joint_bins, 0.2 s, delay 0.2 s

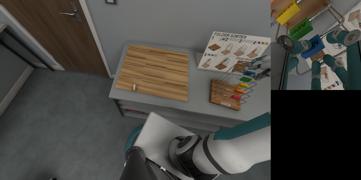R joints 23 23 93 16 48 -43, 655 -196 235, 33 8 -94, 92 17 34, 31, tips 0 -27 147, 41 -13 147, 13 18 147, -13 18 147, -41 -13 147. Torso joints 641. Base. Camera -5 216 765, 37 21 -90, 49 -87 0

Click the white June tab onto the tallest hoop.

129 126 131 133 124 123 51 128 128 128 128 128 128 128 128 128 128 128 128 128 128 128 128 128 128 128
